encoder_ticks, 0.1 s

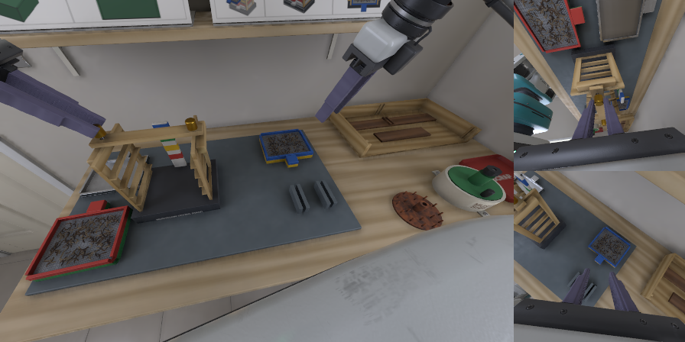R joints 105 71 -71 117 -79 99 28, 422 -299 248, 32 12 -94, 36 -93 0, 46. L joints 122 44 -115 72 -32 84 -74, 511 177 261, -9 -61 -79, 99 -15 0, 21. Torso joints 367. Base. Camera 143 -26 453, 61 -22 -76, -33 -94 0
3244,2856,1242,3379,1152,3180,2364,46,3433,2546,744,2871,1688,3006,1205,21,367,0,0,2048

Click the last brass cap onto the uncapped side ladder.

3244,2856,1242,3380,1152,3180,2364,46,3426,2550,744,2876,1685,3000,1201,0,368,0,0,2048
